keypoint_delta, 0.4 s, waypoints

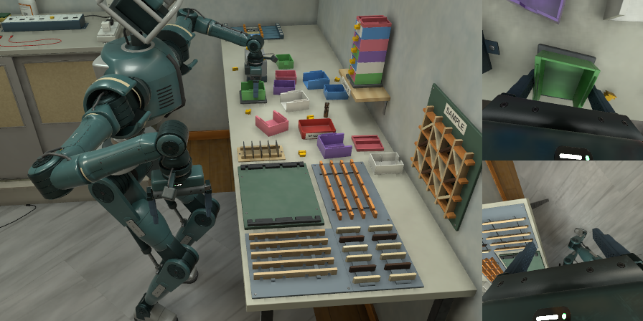R -144 714 775, 1 100 0, -98 1 -18, 110. L 50 917 1792, -1 100 0, 4 0 -100, 91. Base. Camera 960, -1 59 81, 100 1 0

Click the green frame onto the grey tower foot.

R500500500500500500501499500 L498514501503500509504501490 B500500500
